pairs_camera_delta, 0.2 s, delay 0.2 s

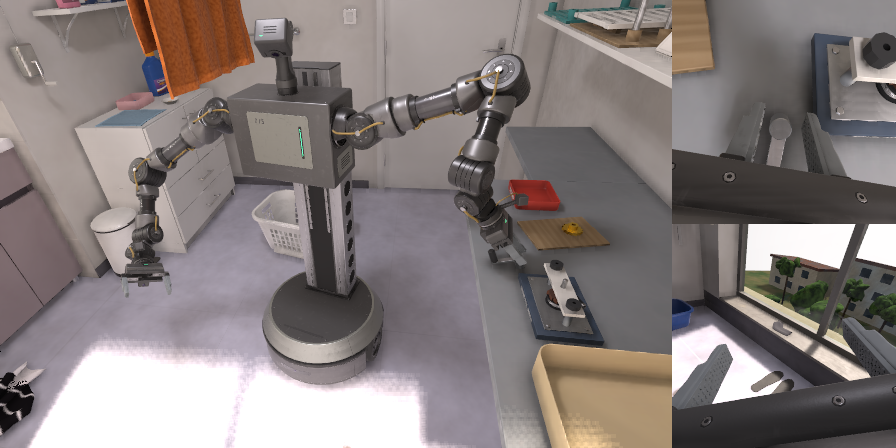R -590 212 1202, 48 52 -70, -81 -4 -59, 110. L 480 79 994, 67 71 22, -34 56 -76, 38. Base. Camera 1514, -7 -83 -56

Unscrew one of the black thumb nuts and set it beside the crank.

R: position x=+0 y=+0 z=+0 | L: position x=+6 y=-15 z=-29 rotation rx=+28.2 ry=+25.8 rz=+18.7 | base forward=+0 left=+0 turn_left=+0.0
